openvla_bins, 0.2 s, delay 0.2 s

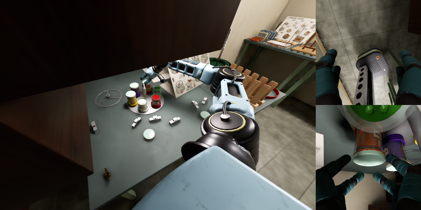R -84 -170 733, -55 30 78, -51 62 -60, 65, tips 19 -40 131, 19 41 131, -19 17 127, -19 -16 127. L -450 511 38, 0 69 72, -30 -69 66, 112, tips 19 66 131, 19 -66 131, -19 -66 131, -19 66 131. Base. Head -47 46. Camera 514, 0 -69 -72

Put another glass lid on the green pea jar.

128 128 128 128 128 128 153 128 128 127 128 126 128 128 129 127 128 127 127 128 128 128 128 128 128 255 128 128 128 128 128 128 128 128 128 128 128 128 128 128 128 128 128
